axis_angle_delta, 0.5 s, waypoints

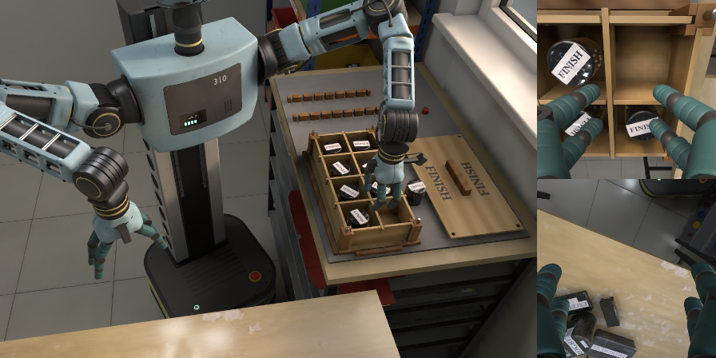R 364 -304 206, 0 0 -100, 0 100 0, 112, tips 19 -66 131, 19 66 131, -19 66 131, -19 -66 131. L 461 282 123, 0 0 -100, 92 -39 0, 46, tips 19 31 131, 19 -31 131, -19 -31 131, -19 31 131. Base. Camera 956 -366 980, -58 38 -72, 53 85 2

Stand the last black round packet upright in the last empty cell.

right position: 0.0 0.1 0.0; rotation: -0.98 -0.20 -0.06 0.1
left position: -0.8 15.0 -1.3; rotation: 0.90 0.45 -0.01 0.3; gripper: 4.5; thumb: 0.0 0.0 0.0; index: 0.0 0.0 0.0; middle: 0.0 0.1 0.0; ring: 0.0 -0.1 0.0
base: 0.0 0.0 0.0
